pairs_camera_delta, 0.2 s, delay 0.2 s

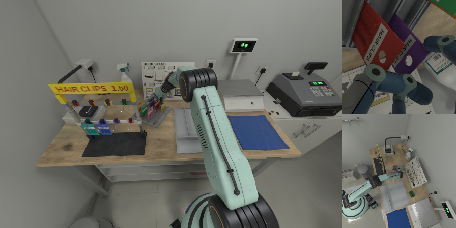R -123 -106 925, -54 37 76, -72 -68 -18, 59, tips 0 29 103, 36 21 147, -37 21 146. Base. Camera 678, 0 -71 -71

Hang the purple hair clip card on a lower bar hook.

position x=-3 y=-36 z=-46 rotation rx=-3.5 ry=+4.2 rz=+0.0 grip=-15 index index_x=-5 index_y=-1 index_z=-1 middle middle_x=+5 middle_y=-1 middle_z=-1 | base forward=+0 left=+0 turn_left=+0.0
